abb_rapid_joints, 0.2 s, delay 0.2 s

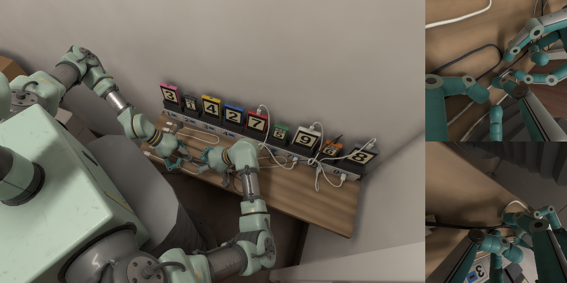R joints 36 16 -57 88 104 -97 -40, 368 46 813, -33 54 -78, -41 66 63, 31, tips 0 28 102, 19 11 147, -18 10 146. L joints 52 52 -110 126 12 -42 -114, 336 98 815, 35 -58 -73, 39 -62 68, 10, tips 0 0 147, 16 -10 108, -17 -10 109. Torso joints 449. Base. Camera 169 -295 1705, 28 39 -88, 75 -66 -5
T_ROB_R: MoveAbsJ [35.8,16.2,-57.4,88.3,103.9,-97.2,-39.8], vmax, fine, tool0;
T_ROB_R: g_MoveTo 30.8;
T_ROB_R: Set_thumb [0.0,28.0,102.1];
T_ROB_R: Set_index [18.6,10.5,146.7];
T_ROB_R: Set_middle [-18.1,10.3,146.3];
T_ROB_L: MoveAbsJ [51.6,51.6,-110.1,126.2,11.7,-42.1,-114.0], vmax, fine, tool0;
T_ROB_L: g_MoveTo 10.1;
T_ROB_L: Set_thumb [0.0,0.4,146.6];
T_ROB_L: Set_index [16.3,-9.5,108.4];
T_ROB_L: Set_middle [-17.0,-10.1,108.6];
Set_torso [448.7];
Set_base [0.0,0.0,0.0];

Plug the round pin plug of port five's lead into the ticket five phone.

T_ROB_R: MoveAbsJ [35.6,15.7,-57.7,88.6,103.3,-96.8,-39.3], vmax, fine, tool0;
T_ROB_R: g_MoveTo 30.6;
T_ROB_R: Set_thumb [0.0,27.9,101.3];
T_ROB_R: Set_index [18.4,10.5,146.7];
T_ROB_R: Set_middle [-17.8,10.4,146.0];
T_ROB_L: MoveAbsJ [51.6,51.6,-110.1,126.0,11.7,-41.9,-114.1], vmax, fine, tool0;
T_ROB_L: g_MoveTo 9.8;
T_ROB_L: Set_thumb [0.0,-0.9,146.5];
T_ROB_L: Set_index [16.5,-9.8,108.9];
T_ROB_L: Set_middle [-16.9,-10.0,108.5];
